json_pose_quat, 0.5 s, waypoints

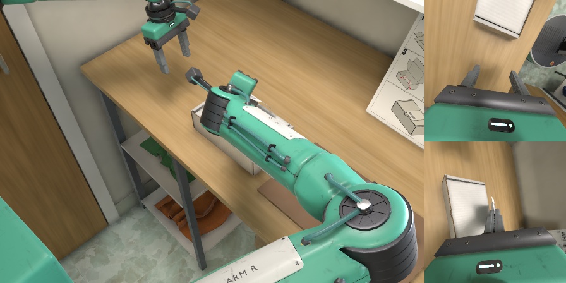R 674 13 177, 70 42 -57, 65 -7 76, 0. L 678 242 151, -1 -15 -99, -100 -9 3, 70. Base. Camera 122 -513 909, 42 50 -76, 69 -72 -9
{"right": {"position": [0.674, 0.013, 0.177], "rotation": [0.142, 0.582, 0.667, 0.442], "gripper": 0.000}, "left": {"position": [0.678, 0.242, 0.151], "rotation": [0.058, 0.736, -0.673, 0.045], "gripper": 0.070}, "base": [0.000, 0.000, 0.000]}

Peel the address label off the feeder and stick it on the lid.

{"right": {"position": [0.670, 0.016, 0.177], "rotation": [0.140, 0.584, 0.674, 0.430]}, "left": {"position": [0.679, 0.242, 0.151]}}
